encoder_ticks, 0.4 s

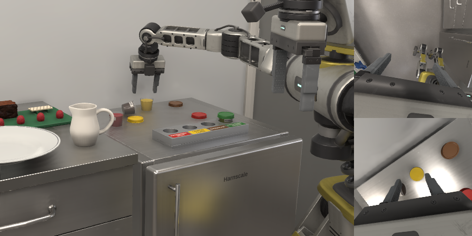R joints 115 80 -117 50 -100 80 -124, 363 -741 79, 4 -31 -95, -100 -8 -1, 61. L joints 12 132 22 113 -37 100 -148, 271 299 310, 0 0 -100, 0 -100 0, 110. Torso joints 345. Base. Camera 631 1137 516, -19 -94 -27, -98 19 3
3359,2954,712,2615,914,2956,634,61,2183,3553,2298,3333,1626,3182,362,110,345,0,0,2048

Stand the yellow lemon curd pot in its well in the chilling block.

3348,2953,718,2540,929,2980,630,61,2183,3553,2297,3333,1626,3182,362,110,345,0,0,2048
